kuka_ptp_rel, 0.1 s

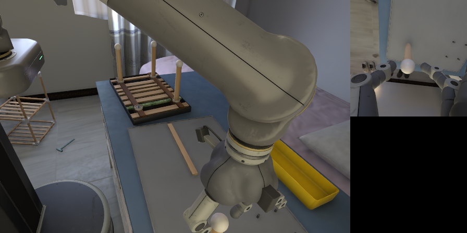R joints 54 58 20 61 -40 74 -69, 569 -498 991, 0 0 -100, 97 23 0, 53, tips 0 -39 176, 30 122 160, 0 37 178, -30 122 160. Torso joints 852. Base. Camera 406 -676 1366, 25 78 -57, 96 -25 7

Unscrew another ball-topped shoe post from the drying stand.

PTP_REL {A1 0.06, A2 -0.87, A3 -0.02, A4 0.11, A5 0.02, A6 0.87, A7 -0.48}
GRIP(56.2)
